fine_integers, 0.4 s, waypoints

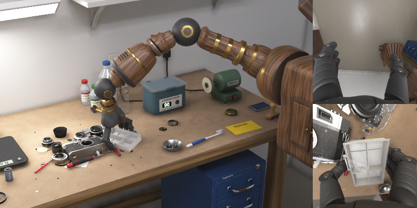R 553 -556 830, -23 -12 -97, -86 -43 26, 79, tips 0 -44 144, 23 53 147, 0 53 146, -23 53 146. L 423 603 1079, 0 0 -100, 0 -100 0, 126, tips 0 76 145, 23 -74 147, 0 -74 147, -23 -74 147. Camera 1301 991 1760, -46 -78 -42, -86 51 -1
55273,-55650,82963,24732,-15279,-1927,7924,0,-4417,14386,2303,5287,14660,0,5277,14645,-2303,5267,14628,42259,60312,107920,31410,9,12,12610,0,7575,14485,2303,-7409,14653,0,-7409,14653,-2303,-7409,14652

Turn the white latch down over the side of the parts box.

55052,-55681,81932,24805,-15187,-1984,6428,0,-2734,14335,2303,3717,14687,0,3709,14678,-2303,3703,14667,42596,60092,107906,31417,3,-3,12610,0,7575,14485,2303,-7409,14653,0,-7409,14653,-2303,-7409,14653
